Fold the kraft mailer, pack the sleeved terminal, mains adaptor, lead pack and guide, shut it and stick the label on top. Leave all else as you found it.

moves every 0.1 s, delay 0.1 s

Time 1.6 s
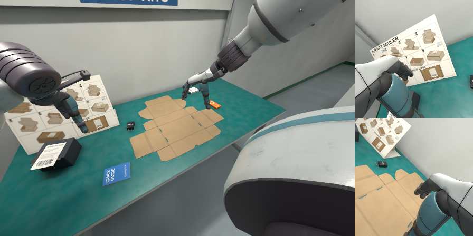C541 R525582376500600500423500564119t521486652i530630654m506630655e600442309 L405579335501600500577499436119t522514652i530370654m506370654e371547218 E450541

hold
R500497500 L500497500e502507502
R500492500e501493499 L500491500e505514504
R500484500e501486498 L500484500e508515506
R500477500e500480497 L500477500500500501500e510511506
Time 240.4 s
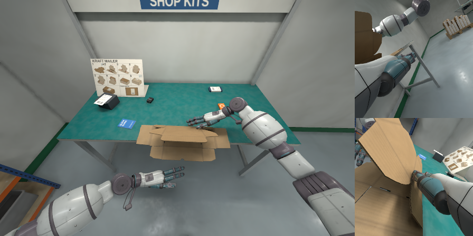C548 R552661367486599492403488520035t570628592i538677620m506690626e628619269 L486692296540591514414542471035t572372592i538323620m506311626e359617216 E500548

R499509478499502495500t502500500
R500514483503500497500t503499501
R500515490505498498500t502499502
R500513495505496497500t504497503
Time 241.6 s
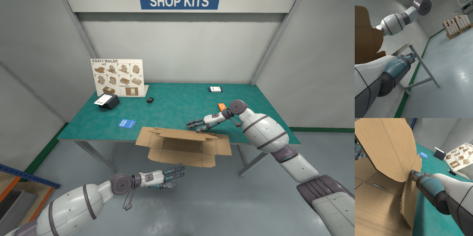C548 R552661365488599491403490522039t578624593i538677620m506690626e630619266 L486692296540591514414542471035t572372592i538323620m506311626e359617217 E500548

R501504529508495507500t498499503
R501507530508496507500t495500503
R502511531508497508500t492501504
R501515531507498508500t489501507 L501501501
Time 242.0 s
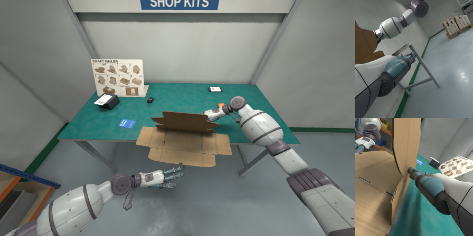C547 R551660377476597498404476513039t585624588i538677620m506690626e625620273 L487692296540591514414542471035t572372592i538323620m506311626e359617217 E500548

R501518530505499506500t489500509
R500519530504500504500t488501508
R500511530504501504500t495503499
R500511523502501503500t499503496
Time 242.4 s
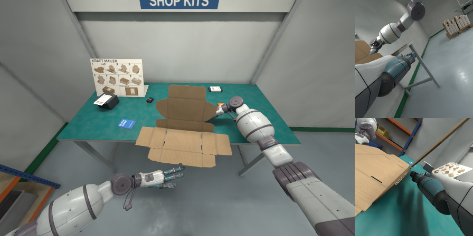C548 R550667390464593503407464511037t572626595i538677619m506690626e613622281 L486692296540591514414542471035t572372592i538323620m506311626e359617216 E500548

R500508513t501501497
Rt501501498
hold
hold
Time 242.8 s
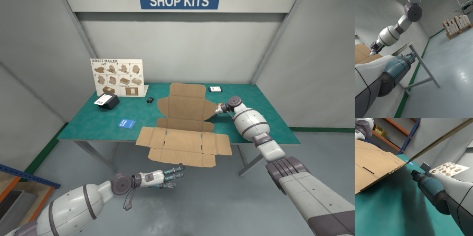C548 R550669393463593504408463511036t573628592i538677619m506690626e611621284 L487692296540591514414542471035t572372592i538323620m506311626e359617216 E500548

R500501500 L498497481500501500500
R500501501t500499500 L496490465
R500500501t500499500 L492473472500503500500
R500499501t499500500 L491457492500505500500
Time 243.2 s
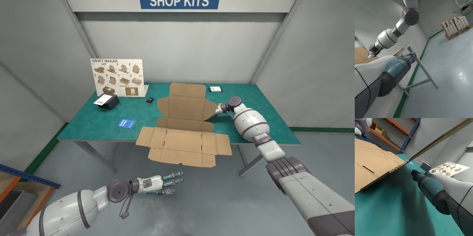C548 R550669393463593504408463511036t573628592i538677619m506690626e611621284 L485689287540591513414542472035t572372592i538323620m506311626e356613213 E500548

R500501502 L499459509499500500500
L511471517498494501500
R500501501 L521483520498488502500
R500499501 L526489522499484503500
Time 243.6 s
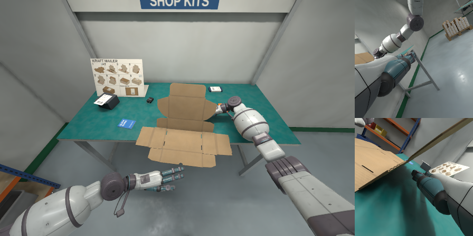C548 R550669394463593504408463511036t572628592i538677619m506690626e610621284 L487674291538591513414540469035t572372592i538323620m506311626e352608213 E500548

R500499501 L529493523499481504500e554556474
R500500501 L530494527499480504500e558553484
L531496533499481503500e565552491
R500502502 L532499539499482502500e575552495
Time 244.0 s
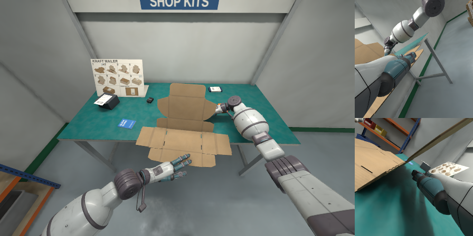C548 R550669395463593504408463511036t572628592i538677619m506690626e610621285 L500671303528594520425534443035t572372592i538323620m506311626e379635205 E500548

L533501543500483502500
R500500502 L534502545500484502500
L533503544500486502500
R500500502 L531503544500487502500
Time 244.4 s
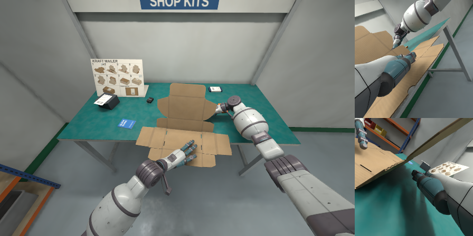C548 R550669395463593504408463511036t572628592i538677619m506690626e609621286 L512672320522595523438532429035t572372592i538323620m506311626e404649206 E500548

L522505538500491501500
R500499501 L512505532
R500499501 L504505525
R499499502 L501503521501500500500
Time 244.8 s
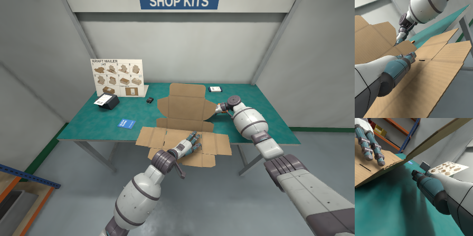C548 R550669396463593504408463511036t572628592i538677619m506690626e609620286 L519674335518595525445530422035t572372592i538323620m506311626e424656214 E500548

L501502517
R501500501 L501500515
R501501502 L501500514
L500500513
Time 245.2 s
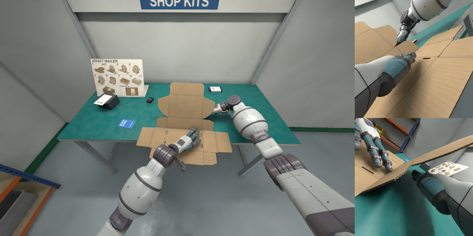C548 R550669396463593504408463511036t572628592i538677619m506690626e609620287 L520674342518595525445531423035t572372592i538323620m507311626e426657221 E500548

R500500501 L500500509
L500500504
hold
hold
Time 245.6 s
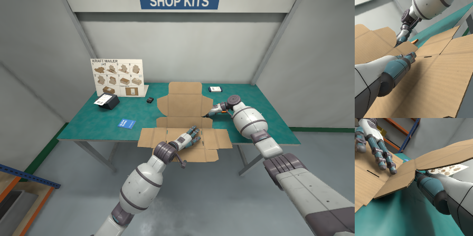C548 R550669397463593504408463511036t572628592i538677619m506690626e609620287 L520674345518595525445531423035t572372592i538323620m507310626e427657224 E500548

hold
R500499499 L502499479499494498500e504502477
R501498499500499501500 L504499459498489496500e508502455
R501497497 L505505456498490497500e509501451
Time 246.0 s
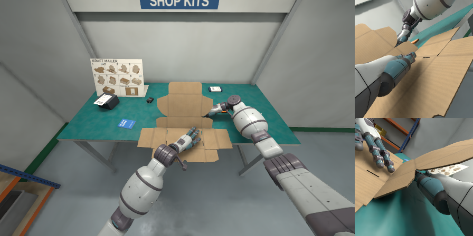C548 R550669396463593504408463511036t572628592i538677619m506690626e609620286 L520674339519595525450531419035t572372592i538323620m506310626e427657220 E500548

R501496498501499500500 L503512468499495499500
R501499498500499500500t499501500 L501520484
R501499497 L500521496
R501498487500499499500t500501500 L500517499499500500500i500501501
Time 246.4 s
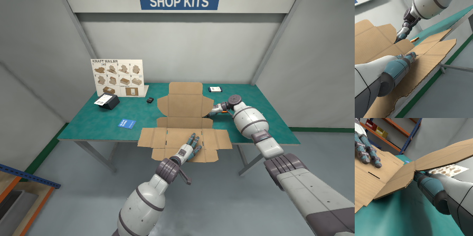C548 R551668396462593504408462509035t572628592i538677619m506690626e609620287 L521678329519594526456532416039t572372592i538320617m506306620e429657205 E500548

R501497475500498497500t501500500 Li500504504
R501494469500498495500t502499500e524503476 Lt499499500i499506507m500506507
R502491469499499494500 Li499505506m500506508
R502490469497500492500 Lm500507509
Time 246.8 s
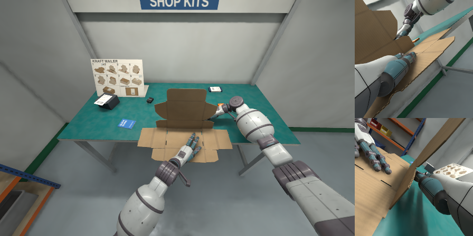C548 R551666386468595503406468508035t572628592i538677619m506690626e615621280 L521680329521593529457535417040t572372592i538318613m506304617e429656203 E500548

R502492469495501491500t501499500 Lt500500501i500506507m500508510
R502493471495502491500t502499500 Lt501501500i500506508m500509512
R502495474494503492500 Lt502501500i499507509m500510513
R502497476494503493500t501500500 Lt499500500i499508509m500512514
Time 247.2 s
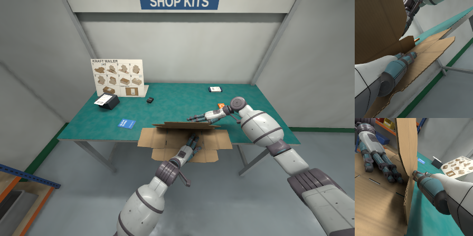C548 R553662373481598498403481512035t570628592i538677619m506690626e625620272 L521680329521593529457535417041t575373592i538318614m506304618e429656203 E500548

R501499478494504494500 Li499510511m500515517
R501499478494504495500t502500500 L499509499495500503500t499500500i499510511m500516517
R501501478494504495500t504499500 Lt499500500
R500505482498501496500t507498500 L499510498i499509510m500516517
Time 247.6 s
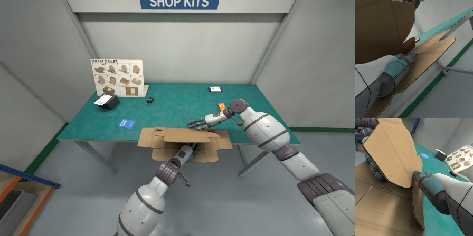C548 R554661363489599490402491520033t567630591i538677619m506690626e631618267 L522679329521593530458536417038t573372592i538321616m506307621e429656203 E500548

R499510487502498498500t505498501 Li499509511m500516517
R500510492t509495501 Li499510511m500517517
Rt511494502 Li499510512m500517518
Rt510494503 Li499510511m500518518
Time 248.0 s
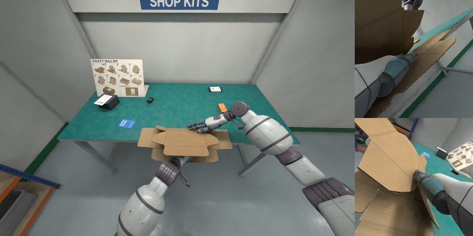C548 R554663359489599489403492522033t567631589i535678618m506690626e633618263 L522679329521593530458537417037t572372592i538321618m506308622e429656203 E500548

R500505498503497497500t508496504i503498502 Lm500518518
R500505498t508495504i503498502 Li499508509m500519519
Rt508495505i504498502 Li499508509m500519519
Rt510494505 Lm500520519
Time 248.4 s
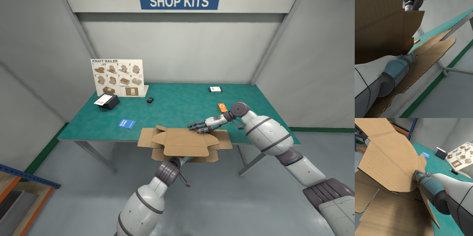C548 R554663359489599489403491522033t567631589i536678618m506690626e633618263 L522679329522593530457537417037t572372592i538322619m506308623e429656203 E500548

Rt511493505i504498503
Rt513492504 Li499509509m500521520
R500505499t513492505i504498502
R500500507502496499500t512492505 Lm501521520
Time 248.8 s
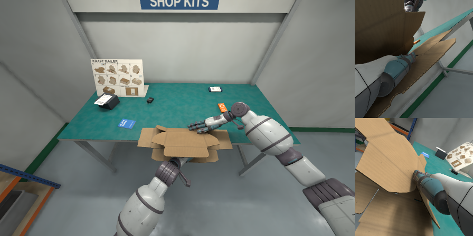C548 R554663359489599489403491523034t569630590i537678619m506690626e633618263 L522679329522593531457537418036t572372592i538322619m506309624e429656203 E500548

R500496516502495500500t513492505 Li499510509
R500497524505494502500 Lm501522520
R500501528508493505500t508494503i498501499
R500504529509493507500t503496503 Li499510510
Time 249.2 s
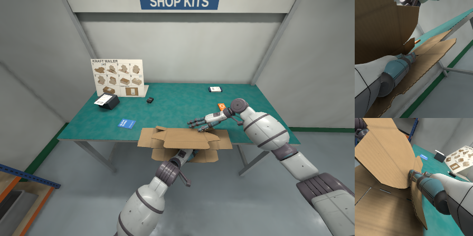C548 R553661366485598491403487518039t581623594i541676621m506690626e630618267 L522679330521593531458537417035t572372592i538324620m506309625e429656203 E500548

R498504530509494507500t502498501i497501499 Li499511510m501522520
R497506529508496508500
R498507529506497509500t494503500
R499512530504499507500t490504501 Li499510510
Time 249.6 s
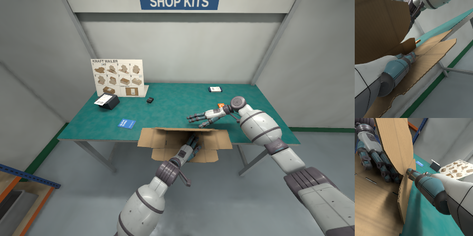C547 R552662378473596500404473509042t588621590i537677620m506690626e623620274 L522678330521593531458537417034t572372592i538324620m506310625e429657203 E500548

R501515532503500505500t487504505
R501520531502501504500t485503507
R500524528502501502500t486502509
R498518517t491500506 Li499509510
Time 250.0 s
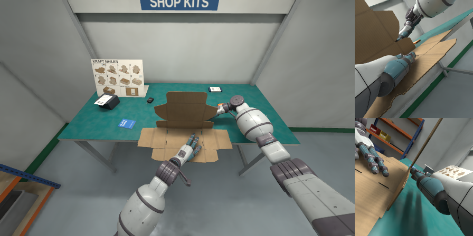C547 R551667389462593500408462507036t576627591i537677620m506690626e614621283 L522678330521593531458537417035t572372592i538324620m506310625e429656203 E500548

R500502508t497501501 Lm500522520
Rt500500499 Li498508509
Li498507507
L499514498i499507507
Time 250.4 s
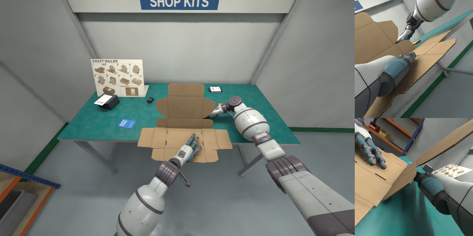C547 R551669393463593502407463507035t572628592i537677620m506690626e611621285 L522678330522593531458538418035t572372592i537324621m506310626e429656203 E500548

hold
R499501501 Li499506507
R499502501 Li499506506m501522519
Li499506506
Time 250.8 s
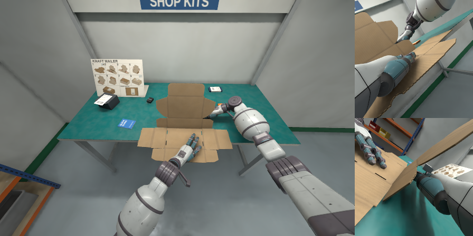C548 R551669393463593503407463507036t573628592i537677620m506690626e611621285 L522678330522592531457538418035t572372592i537324621m506310626e429656203 E500548

hold
R500501501 Li499505505
hold
R512500503500501500500 L499511497m501521519
R534499506e512490502 L499507497i500504505
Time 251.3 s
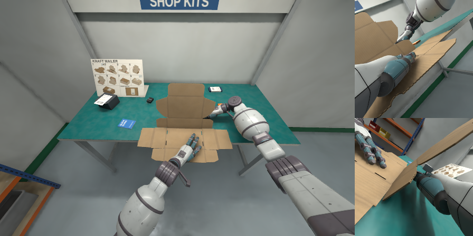C548 R551669393463593503407463507036t573628592i537677620m506690626e610621285 L522678330522593531457538418035t572372592i537324621m506311626e429656203 E500548

R551497509500502501500e516485504 L499502498
R557496510e515483506 L499499498i500504504
R555496509500501501500e512483508 L499497498i499504504
R555497508500501500500e511482509 L499495498i500501500m501517515
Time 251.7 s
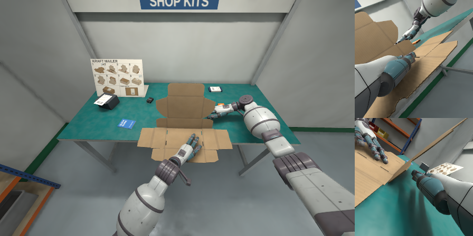C548 R571668396462592504408462509036t573628592i537677620m506690626e615615286 L521676329520594529457535417031t572372592i537327624m506314630e429656204 E500548

R555497505e510481509 L497495495496501502500i500497497m500516514
R556500501500501499500e509481509 L494497490498503501500i500495495m500515512
R548498492499502498500e515488496 L490500484499506501500i500496495m500512510
R532494478496504497500e526500475 L486502479500508501500m500508506
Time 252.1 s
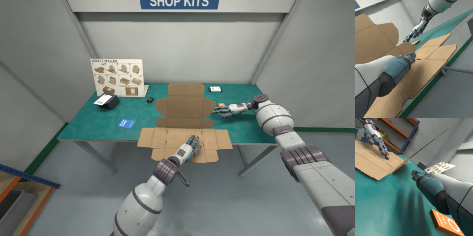C548 R596666396461592504408461511036t573628592i537677620m506690626e622607290 L519673325520594528453534418028t572372592i537324621m506323639e424655204 E500548

R517491463494506495500 L484504476500510500500m500505504
R505487453493508494500 L483504475501510500500m500503502
R498484448492509494500 L483504475501510500500m501502501
R496484446491509495500 L483504475501510500500m501499499
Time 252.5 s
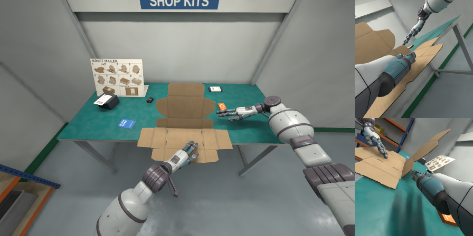C548 R601662381469595500407470522036t573628592i537677620m506690626e633610274 L513673317524593528444537426028t572372592i537323619m506324639e410651202 E500548

R496484446491509495500 L482504476501510500500m501498498
R496484446491509495500 L483503476502510500500m501497497
R497484446491509495500e534476450 L484503478502510500500m500496496
R498484447491509495500 L485503482501510500500m500490490
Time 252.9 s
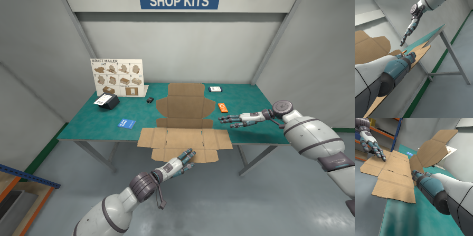C548 R601654359478597492409482538036t573628592i537677620m506690626e649607250 L506674307528592527434539436030t572372592i537323619m507321636e391642200 E500548

R489485456490510495500 L486503486500510500500m499491491
R474488472488512496500 L487505488499510499500m499493493
R462489485486513496500 L487505489499511499500
R459489490486513496500 L486504490500511499500m500499499
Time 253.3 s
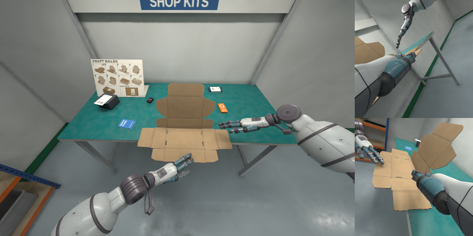C547 R594648343483597481416496554036t573628592i537677620m506690626e659596236 L501676301532592524426540446035t572372592i537323619m506311626e373631207 E500548

R458488490487513496500 L486504489500510499500
R459488489487513496500 L487504487499510499500
R459488488487513495500 L487503487499510499500
R460489489486513495500 L487503488500510499500
